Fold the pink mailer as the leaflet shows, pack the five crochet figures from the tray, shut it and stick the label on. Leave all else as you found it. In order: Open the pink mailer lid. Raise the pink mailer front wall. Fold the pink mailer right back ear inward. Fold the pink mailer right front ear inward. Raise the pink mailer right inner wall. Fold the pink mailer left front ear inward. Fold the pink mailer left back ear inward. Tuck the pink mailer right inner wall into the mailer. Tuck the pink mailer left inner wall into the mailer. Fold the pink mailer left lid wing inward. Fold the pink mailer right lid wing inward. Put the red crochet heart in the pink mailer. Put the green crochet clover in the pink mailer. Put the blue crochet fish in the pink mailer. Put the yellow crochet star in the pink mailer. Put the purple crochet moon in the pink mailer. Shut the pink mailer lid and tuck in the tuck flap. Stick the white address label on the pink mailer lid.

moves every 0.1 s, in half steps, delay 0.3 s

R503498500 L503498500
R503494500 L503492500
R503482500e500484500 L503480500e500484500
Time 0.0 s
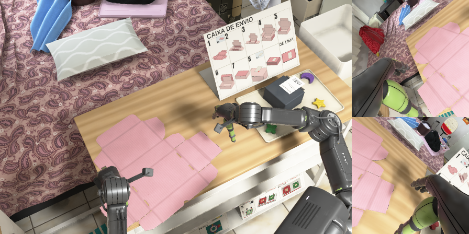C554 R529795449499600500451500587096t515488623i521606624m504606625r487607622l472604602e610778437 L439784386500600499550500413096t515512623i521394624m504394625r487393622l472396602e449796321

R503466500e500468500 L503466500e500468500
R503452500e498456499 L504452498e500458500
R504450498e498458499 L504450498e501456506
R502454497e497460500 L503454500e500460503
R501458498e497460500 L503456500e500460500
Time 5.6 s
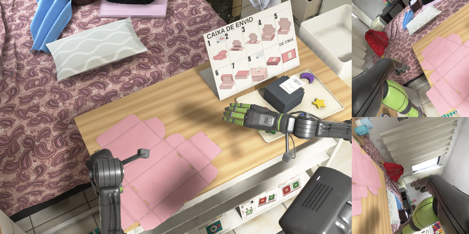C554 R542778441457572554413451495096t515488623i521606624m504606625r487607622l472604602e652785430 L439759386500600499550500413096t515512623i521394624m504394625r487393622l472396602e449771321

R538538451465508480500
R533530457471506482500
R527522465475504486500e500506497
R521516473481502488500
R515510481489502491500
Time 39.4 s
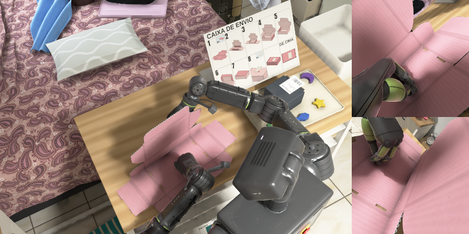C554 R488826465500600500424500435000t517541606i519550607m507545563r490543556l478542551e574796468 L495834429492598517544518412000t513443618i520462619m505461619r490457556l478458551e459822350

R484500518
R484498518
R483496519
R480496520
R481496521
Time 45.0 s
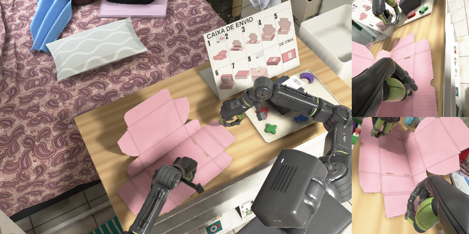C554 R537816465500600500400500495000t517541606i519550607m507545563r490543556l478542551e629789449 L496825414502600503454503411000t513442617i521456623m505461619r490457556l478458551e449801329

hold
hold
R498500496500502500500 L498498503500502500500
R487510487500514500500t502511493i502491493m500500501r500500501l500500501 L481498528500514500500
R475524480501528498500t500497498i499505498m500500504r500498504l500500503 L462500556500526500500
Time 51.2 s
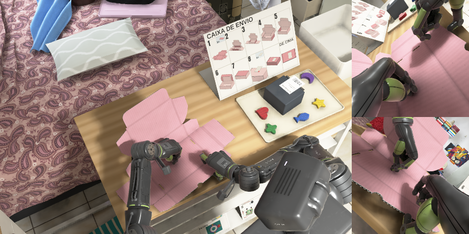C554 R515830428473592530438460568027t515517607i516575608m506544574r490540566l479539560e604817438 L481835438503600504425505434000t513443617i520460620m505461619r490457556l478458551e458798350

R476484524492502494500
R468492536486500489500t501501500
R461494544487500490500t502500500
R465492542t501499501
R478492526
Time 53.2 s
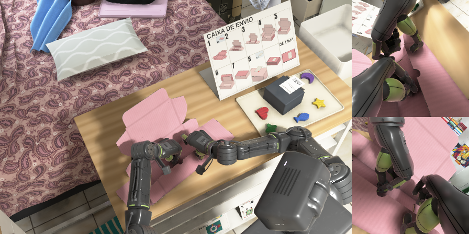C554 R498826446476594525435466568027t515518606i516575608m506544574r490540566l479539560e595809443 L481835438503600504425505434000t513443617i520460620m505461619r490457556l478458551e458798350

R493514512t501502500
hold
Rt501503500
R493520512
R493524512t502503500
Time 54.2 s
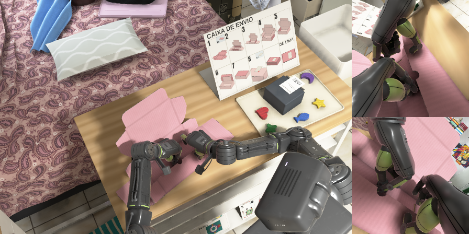C554 R497827447477594525435466568026t515519606i516575608m506544574r490540566l479539560e594809443 L481835438503600504425505434000t513443617i520460620m505461619r490457556l478458551e458798350

hold
R499504504502500501500t503501501
R506488492502498501500
R516480479t502500501
R526478467
R529486462e510500500
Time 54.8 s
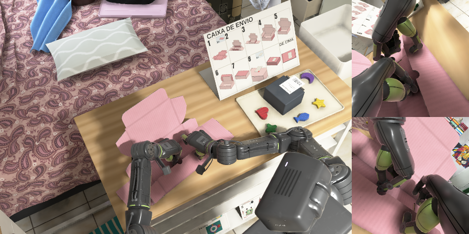C554 R498827447477594525435466568025t517519606i516575608m506544574r490540566l479539560e595809443 L481835438503600504425505434000t513443617i520460620m505461619r490457556l478458551e458798350

R527496465e510500500
R525504471t499499500
R522506474
R517492478t498499500
R512476484
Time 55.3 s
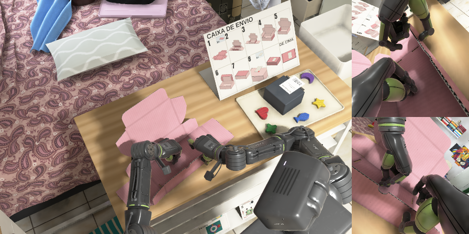C554 R505823439476594525434465567025t519519607i516575608m506544574r490540566l479539560e598809443 L481835438503600503425505434000t513443617i520460620m505461619r490457556l478458551e458798350

R505456491
R501446496
R498462499
hold
hold
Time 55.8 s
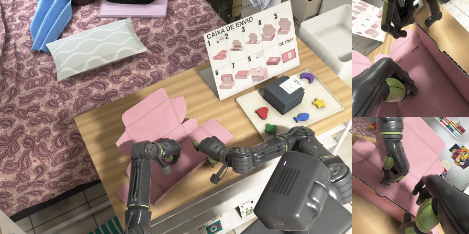C554 R509817434476594525435465567026t517519607i516575608m506544574r490540566l479539560e598809443 L481835438503600503425505434000t513443617i520460620m505461619r490457556l478458551e458798350

R500500500
R503498502498498499500t499495503i499506504
R517494518495490491500t499491511i498514516
R533488533488478483500t499482517i499528516
R544484539485472481500t498475512i500523509e572450528
R546484538486472479500t500479505
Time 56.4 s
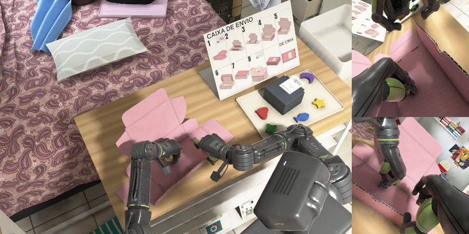C554 R509814434476594524434466567027t516518607i516576609m506544574r490540566l479539560e596807444 L481835438503600503425505434000t513443617i520460620m505461619r490457556l478458551e458798350

R544484539486472479500t501489500i501502499
R542484537485472481500t500496499
R542484537485472481500
R542486540487472480500
R543494553489470484500
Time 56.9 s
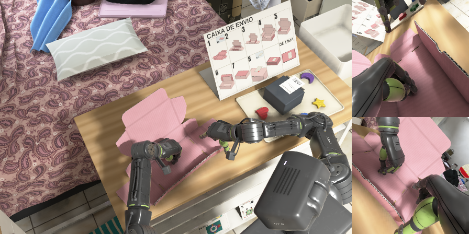C554 R520811442488599511417484554068t515490624i515603625m506544574r490540566l479539560e612796450 L481835438503600503425505434000t513443617i520461620m505461619r490457556l478458551e458798350

R543504569493468490500
R541514582496466495500
R532522590498468499500
R500524588500476500500
R467526583501486498500
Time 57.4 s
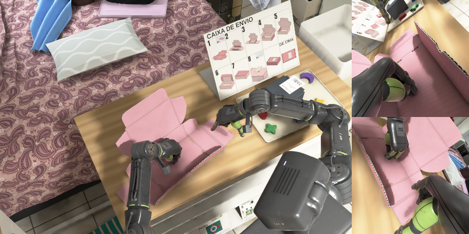C554 R533809456504600499404504527069t515488623i516601625m506544574r490540566l479539560e624788451 L481835438503600503425505434000t513443617i520461620m505461619r490457556l478458551e458798350

R440528575501492498500
R429534569
R425540558
R424546540
R429550493
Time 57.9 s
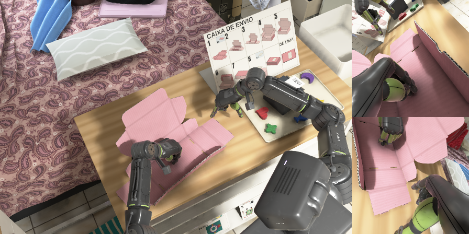C554 R531815479505600499400505508069t515488623i516601625m506544574r490540566l479539560e616789452 L481835438503600503425505434000t513443617i520461620m505461619r490457556l478458551e458798350

R443546453
R481520443
R517492452i500505498e538502499
R529482456i500506498
R525484454i500506498
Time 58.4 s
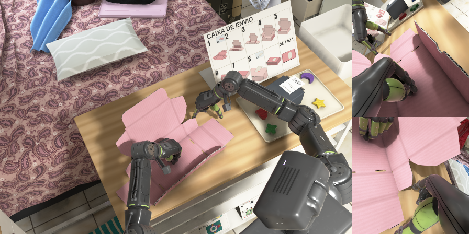C554 R513828484505600499400505508069t515488623i516601625m506544574r490540566l479539560e599794452 L481835438503600503425505434000t513443617i520461620m505461619r490457556l478458551e458798350

R517490448500500500500i500506498
R507494445
R494502445
R482504448i501500500
R470508454i501499500
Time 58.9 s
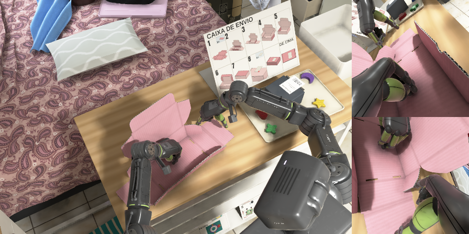C554 R519825471505600500400505509072t515488623i515607623m506544574r490540566l479539560e609794451 L481835438503600503425505434000t513443617i520461620m505461619r490457556l478458551e458798350

R461510462i501499500
R454510472i501500500
R449508484
R454508495i501500500
R462508501
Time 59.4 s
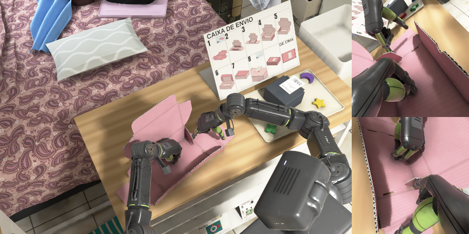C554 R514826458505600499400505509072t515488623i515606623m506544574r490540566l479539560e606797450 L481835438503600503425505434000t513443617i520461620m505461619r490457556l478458551e458798350

R478504503
R494500501
R517496501
R535492504
R542490505i500499500
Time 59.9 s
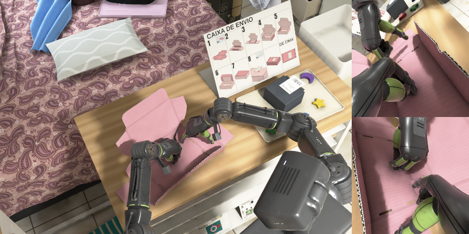C554 R504829457505600499400505508071t515488623i516605623m506544574r490540566l479539560e596798449 L481835438503600503425505434000t513443617i520461620m505461619r490457556l478458551e458798350

R542490507i500497501
R538492516i499498501
R533494526i499501500
R528494532
R523492536
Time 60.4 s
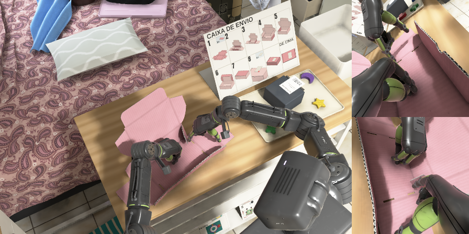C554 R512827458505600500400505508071t515488623i516604624m506544574r490540566l479539560e605798450 L481835438503600503425505434000t513443617i520461620m505461619r490457556l478458551e458798350

R514476534i500501500
R508456526
R503434515
R501424506
R498446499
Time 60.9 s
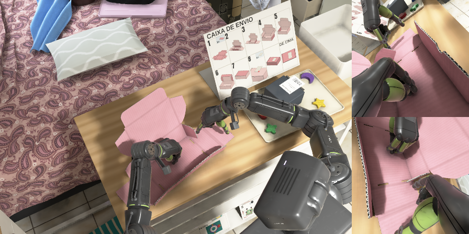C554 R519824466505600500400505508071t515488623i515605624m506544574r490540566l479539560e610795451 L481835438503600503425505434000t513443617i520461620m505461619r490457556l478458551e458798350

R497480498
hold
hold
hold
hold
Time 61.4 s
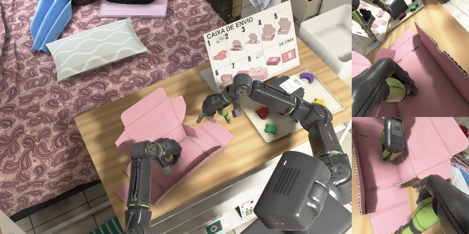C554 R520810468505600500400505508071t515488623i515605624m506544574r490540566l479539560e608789453 L481835438503600503425505434000t513443617i520461620m505461619r490457556l478458551e458798350

R497500500
R496500499
R496500499
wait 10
R527498475500494500500
R555498452500488500500e563496493
R570500442500486500500
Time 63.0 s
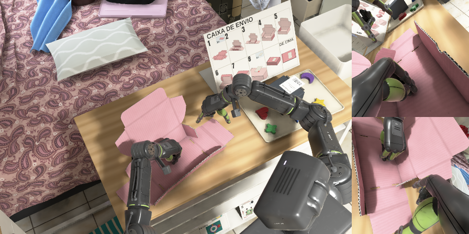C554 R520811468505600500400505508071t515488623i515605624m506544574r490540566l479539560e608789453 L481835438503600503425505434000t513443617i520461620m505461619r490457556l478458551e458798350

R566502440500488500500
R562510439
R558520438498496499500
R550536445
R541550456498500499500
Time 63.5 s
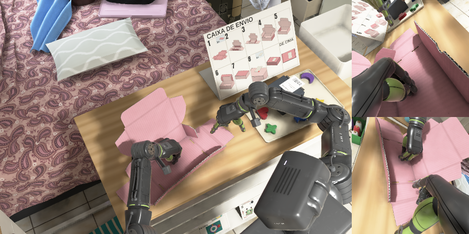C554 R535811455505600501400505499071t515488623i515605624m506544574r490540566l479539560e623789451 L481835438503600503425505434000t513443617i520461620m505461619r490457556l478458551e458798350

R524568476
R502576497
R483546519
R470506535
R461488538
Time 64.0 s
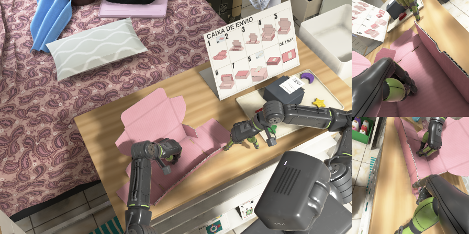C554 R546824444505600500400505498071t515488623i515605624m506544574r490540566l479539560e639788444 L481835438503600503425505434000t513443617i520461620m505461619r490457556l478458551e458798350

R454490533
R449494524
R446498514i499502499
R446504501
R446506491
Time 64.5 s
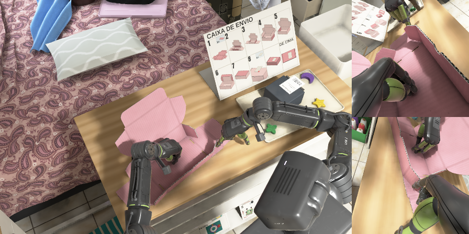C554 R537826452505600500400505498071t515488623i516604624m506544574r490540566l479539560e631793446 L481835438503600503425505434000t513443617i520461620m505461619r490457556l478458551e458798350

R451508475i500503499
R458508465i500503499
R469508458
R480506454i501502499
R489506456
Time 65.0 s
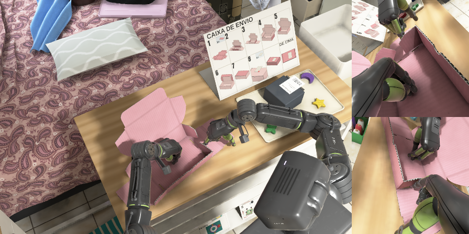C554 R524828450505600500400505498071t515488623i515605624m506544574r490540566l479539560e617798448 L481835438503600503425505434000t513443617i520461620m505461619r490457556l478458551e458798350

R494506462
R497504478i501500500
R499500494
R502496517i501499500
R506492535i501497501
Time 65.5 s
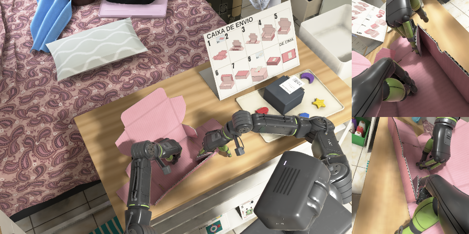C554 R520830439505600500400505498072t515488623i515607623m506544574r490540566l479539560e613801448 L481835438503600503425505434000t513443617i520461620m505461619r490457556l478458551e458798350

R509490545i500495501
R511490544i500494502
R519492537i500498501
R528494532i500502500
R534496524i500504499
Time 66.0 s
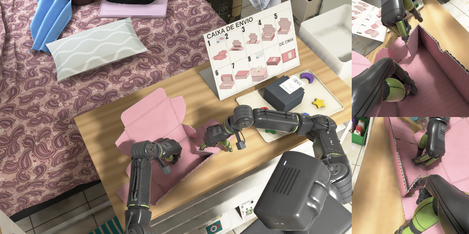C554 R522828446505600500400505498070t515488623i516603624m506544574r490540566l479539560e614800448 L481835438503600503425505434000t513443617i520461620m505461619r490457556l478458551e458798350

R537492518
R533476513
R527456508e524470506
R513432503
R503422500
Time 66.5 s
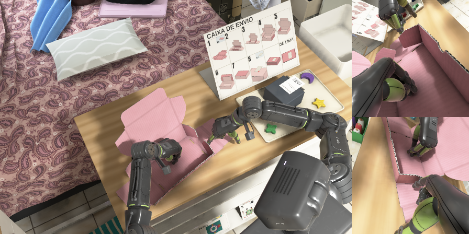C554 R529827453505600500400505498071t515488623i515605624m506544574r490540566l479539560e622796448 L481835438503600503425505434000t513443617i520461620m505461619r490457556l478458551e458798350

R497446498
hold
hold
hold
R497500500
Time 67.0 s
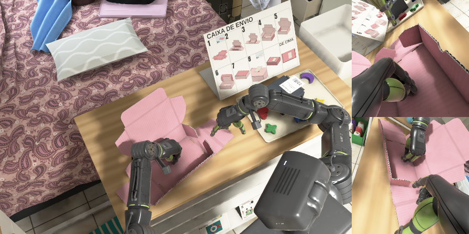C554 R533811454505600500400505498072t515488623i515605623m506544574r490540566l479539560e623789450 L481835438503600503425505434000t513443617i520461620m505461619r490457556l478458551e458798350

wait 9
R485498513498486506500
R472496526499470512500
R467498533497464513500
R469500534497466513500
R476506537496466512500
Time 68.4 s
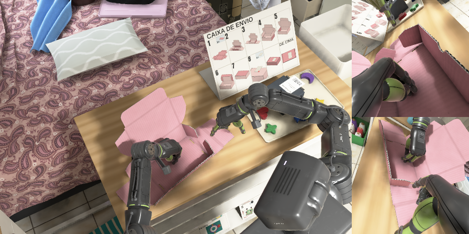C554 R532811455503600500400503494072t515488623i515605623m506544574r490540566l479539560e622790450 L481835438503600503425505434000t513443617i520461620m505461619r490457556l478458551e458798350

R487512540496466512500
R501522541496464512500
R513530543497464510500
R520536546495464509500
R521534544497466508500
